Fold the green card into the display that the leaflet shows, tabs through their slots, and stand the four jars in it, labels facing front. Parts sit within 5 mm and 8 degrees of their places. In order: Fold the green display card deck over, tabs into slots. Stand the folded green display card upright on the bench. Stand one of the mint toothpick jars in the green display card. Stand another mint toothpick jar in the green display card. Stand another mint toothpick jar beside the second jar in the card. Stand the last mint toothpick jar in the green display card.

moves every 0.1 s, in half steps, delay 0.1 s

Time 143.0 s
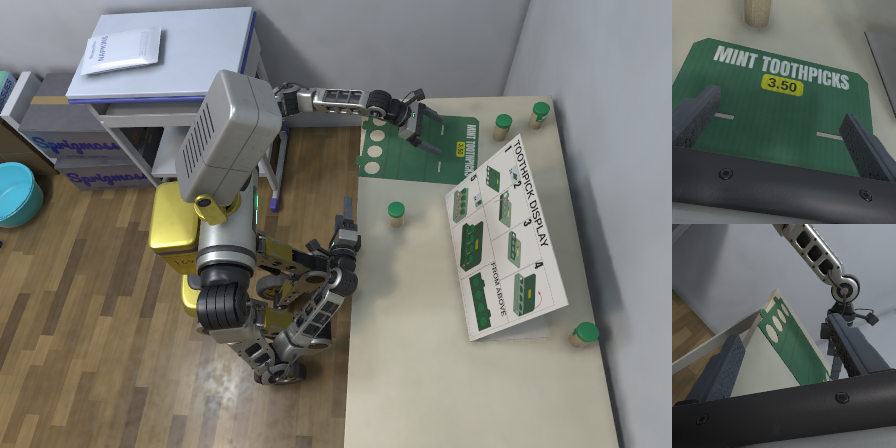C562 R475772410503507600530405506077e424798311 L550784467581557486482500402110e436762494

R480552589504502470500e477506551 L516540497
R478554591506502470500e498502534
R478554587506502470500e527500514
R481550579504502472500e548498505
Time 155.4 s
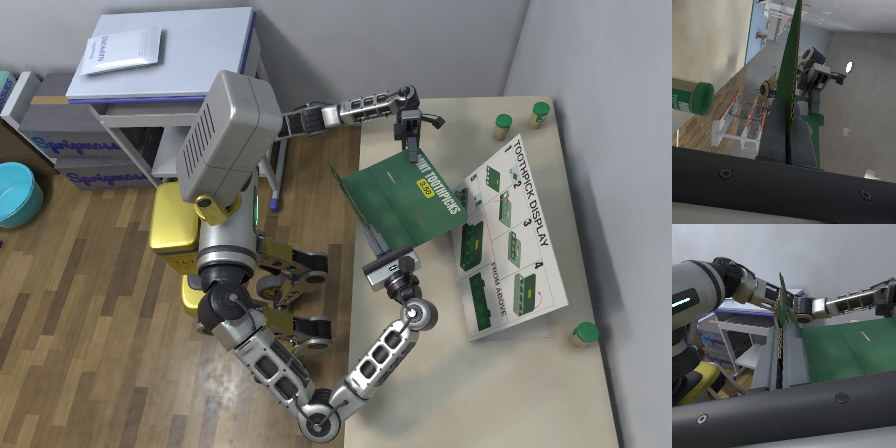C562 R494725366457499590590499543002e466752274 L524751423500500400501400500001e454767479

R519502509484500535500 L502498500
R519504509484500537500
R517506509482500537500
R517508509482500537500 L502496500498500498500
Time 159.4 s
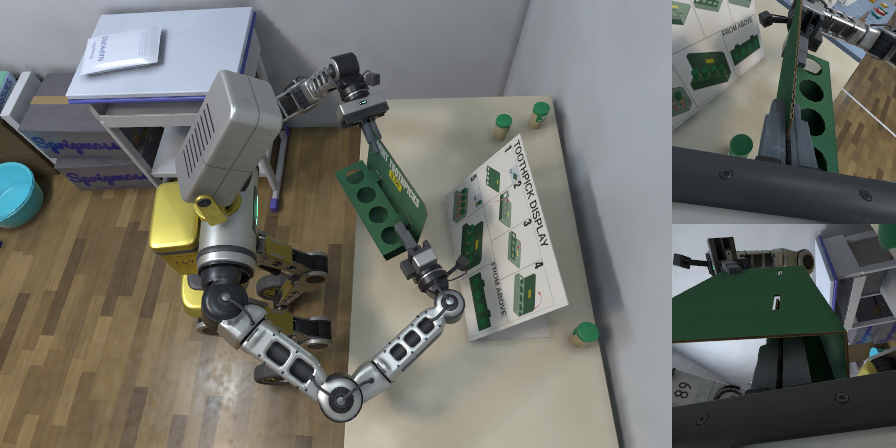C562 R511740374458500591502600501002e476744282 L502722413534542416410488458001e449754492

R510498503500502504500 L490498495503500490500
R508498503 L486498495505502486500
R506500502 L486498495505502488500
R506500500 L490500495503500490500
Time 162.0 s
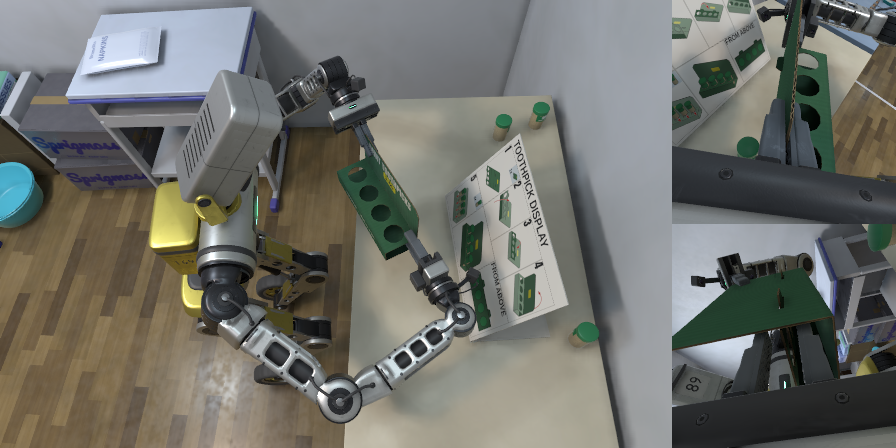C562 R517740363459500591500600500035e475743280 L499722411538542418409500458001e448754493

R520510411480514473512e473464454
R514514411474518466500e457464445
R512516411472520462512
R512514411470520460500
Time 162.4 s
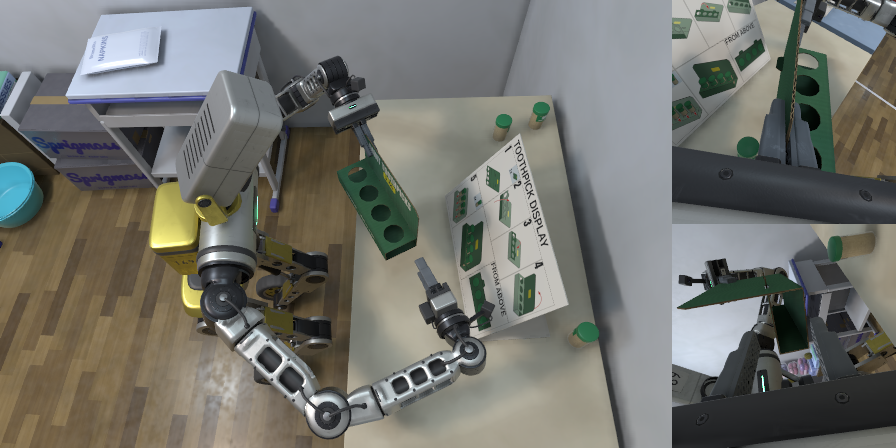C562 R521742344471522593520597484059e467735269 L499722411538542418409500458001e448754493

R514514411470520460508
R514512411470520460500
R514512409472522460505
R514512407472522460500
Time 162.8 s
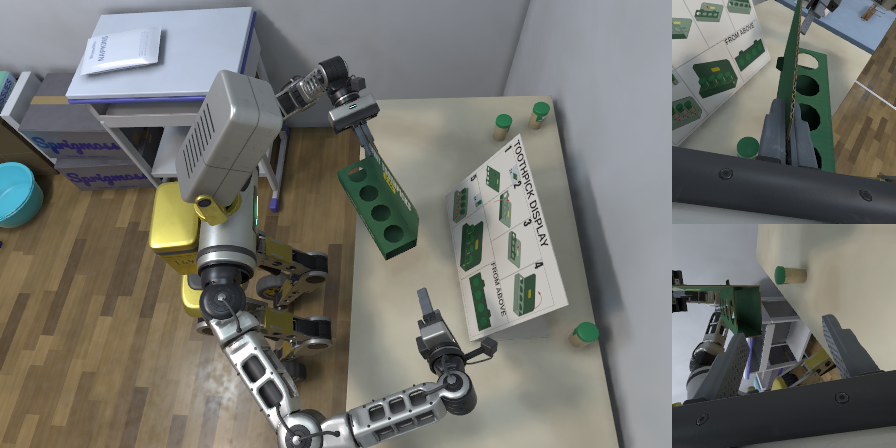C562 R525745322500549587545578456073e455730260 L499722411538542418409500458001e448754493

R514512407470520462503
R514510407470520462500
R514508407470520460503
R514508405472522460500
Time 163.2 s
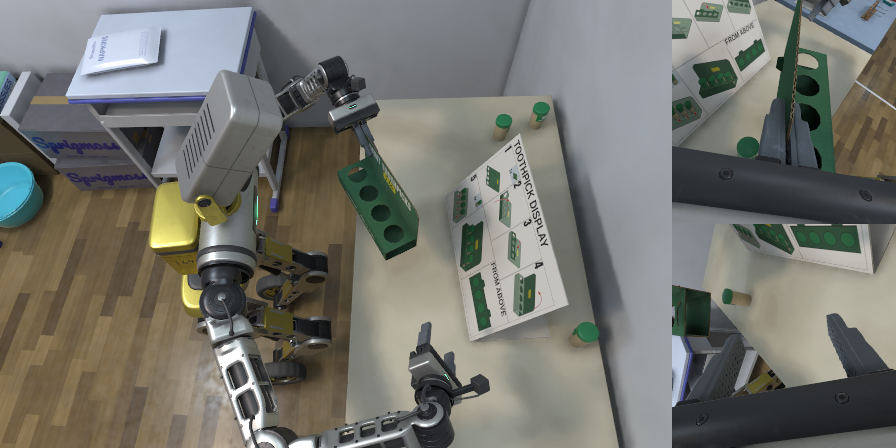C562 R528747304525561575555555437079e442727253 L499722411538542418409500458001e448754493

R516506405472522460500
R514504405470522460500
R514504405470520462500
R512504407472520464500
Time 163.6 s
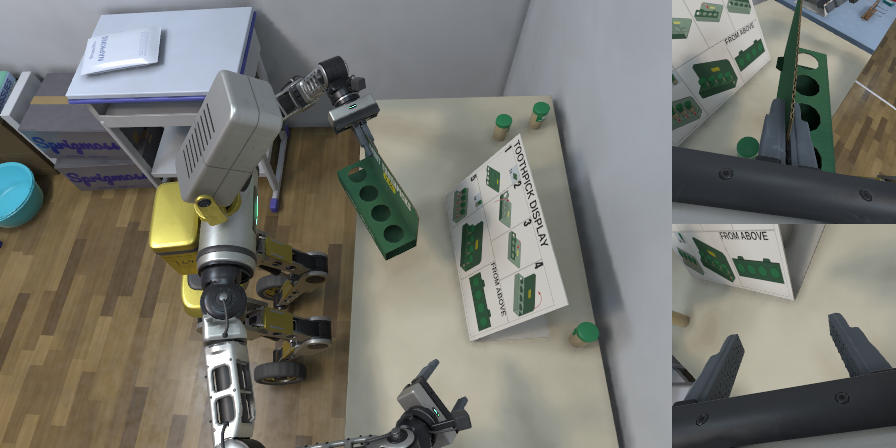C562 R531748281558563552555518418079e428724250 L499722411538542418409500458001e448754493

R511504415476518466500
R505500448485512479500
R503500482
hold
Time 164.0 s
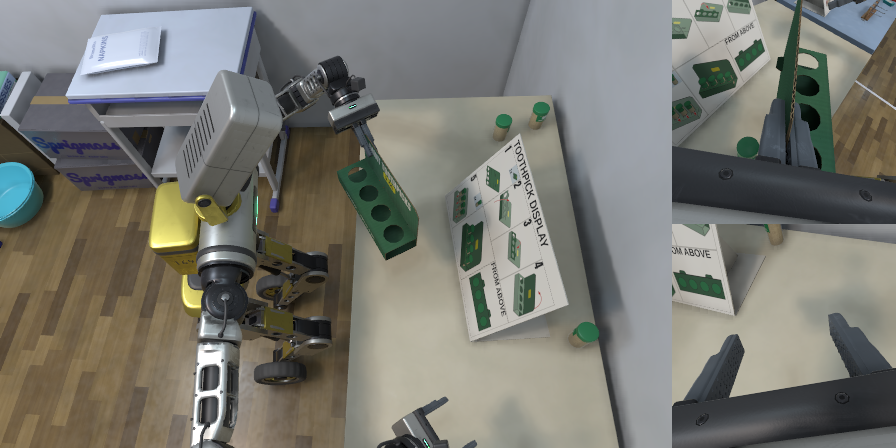C562 R533749269572557540549500413079e421722250 L499722411538542418409500458001e448754493

R500502500500500500500
hold
hold
B501500501
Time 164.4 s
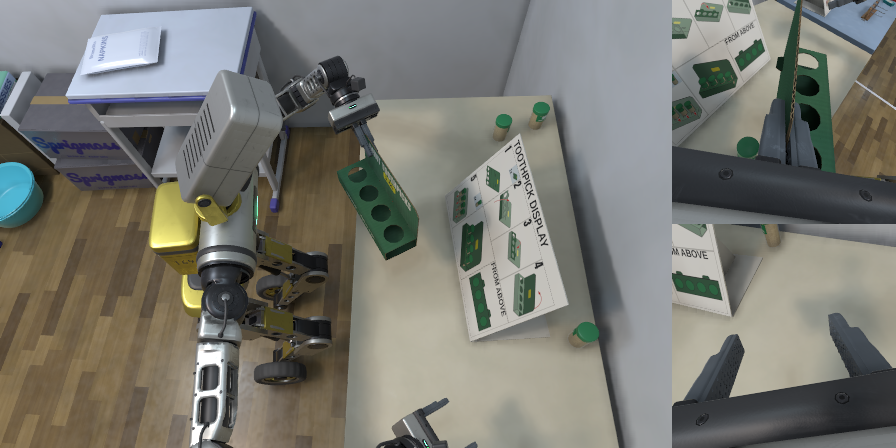C562 R533749269572557540549500413079e421722250 L499722411538542418409500458001e448754493

B510500508
B525500521
R506502502 B540501534
L506502502 B548502541
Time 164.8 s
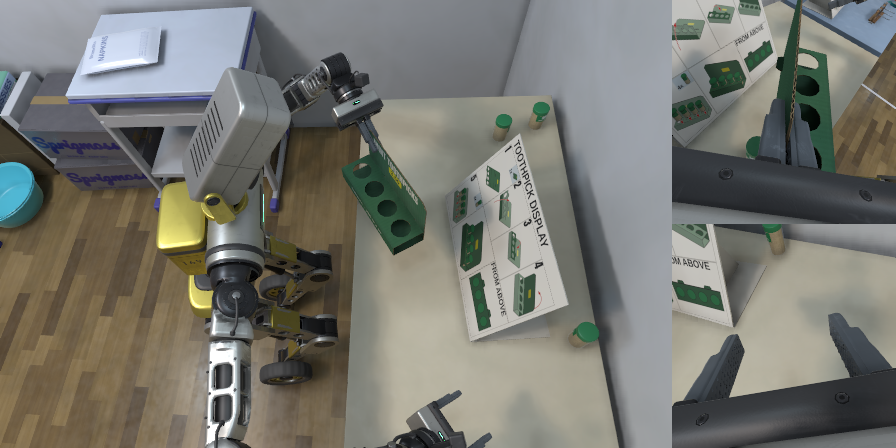C562 R548749277569557544553500415079e438722251 L506722417543542420412500453001e450754496

B548502541
B539501534
B525501522
hold
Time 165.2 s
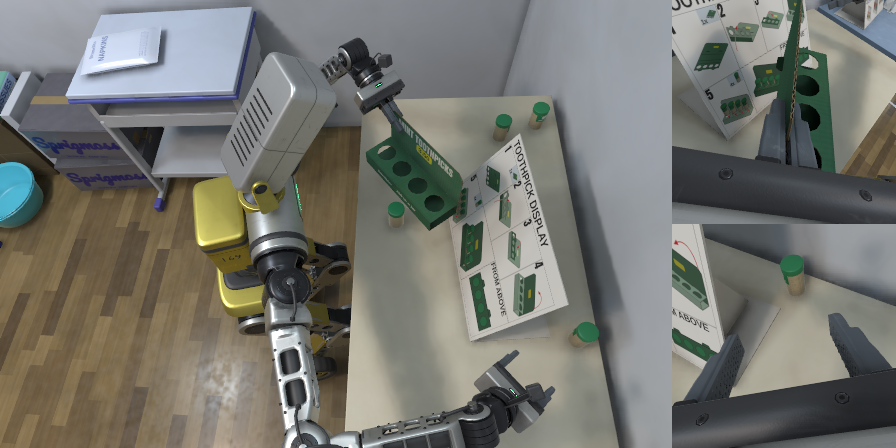C562 R575749294564558550562500421079e468722258 L519722430551542425417500444001e455754503

R494496498 L496498498
hold
hold
hold
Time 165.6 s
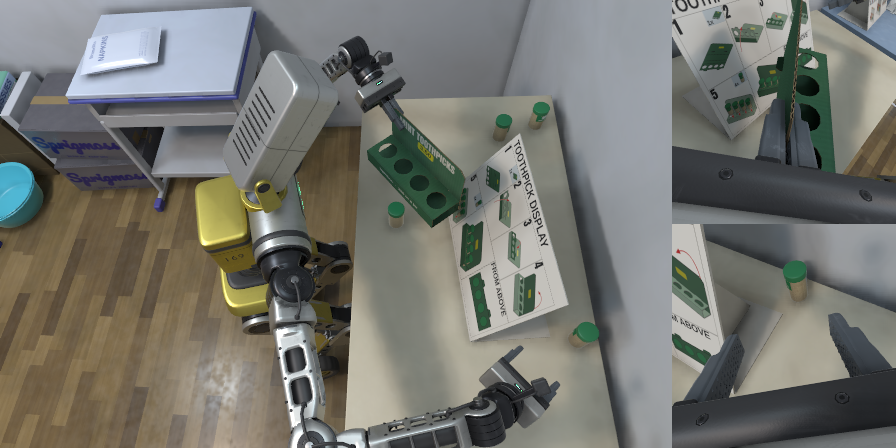C562 R574749294565557550562500421079e467722258 L518722430551542425417500444001e455754503

hold
hold
L510514465500510500500
L523530427500520500500
L530538406500526500500
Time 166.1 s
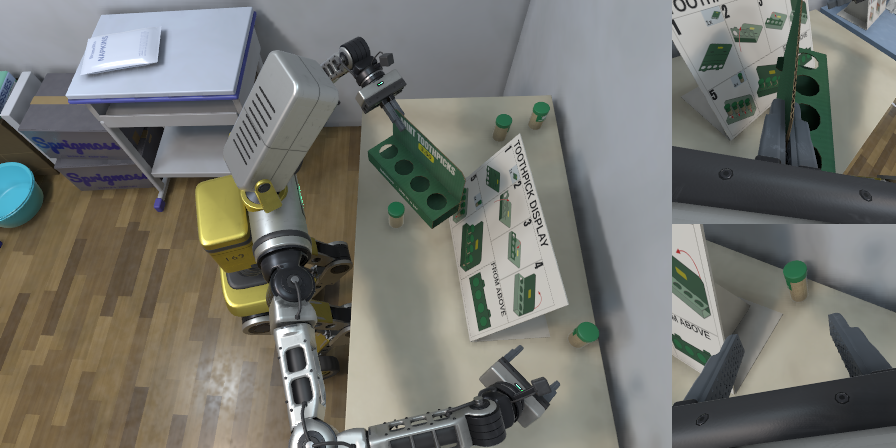C562 R574749294565557550562500421079e467722258 L520724425547542422414500448001e461755499

L530540404500528500500
L528540402500530500500
L530542400500530502500
L530542400500530500500
